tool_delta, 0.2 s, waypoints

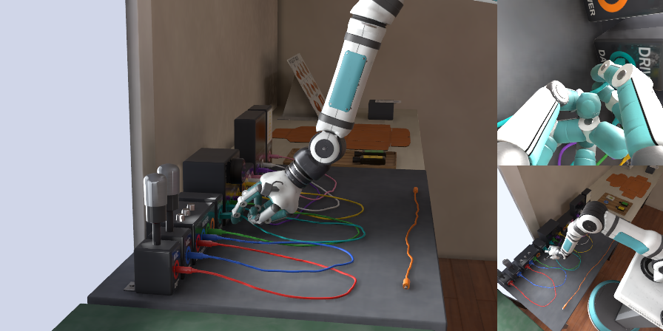R -6 493 1651, -69 71 14, -4 -22 97, 21, tips 0 15 123, 25 -1 150, 17 12 145, 16 -12 101, 23 8 78. Base. Camera 519, 0 21 98, 100 0 0

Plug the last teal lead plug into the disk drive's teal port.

R512510479500501501515t500512478i524509501m505508504r497495493l498499515 B500500500
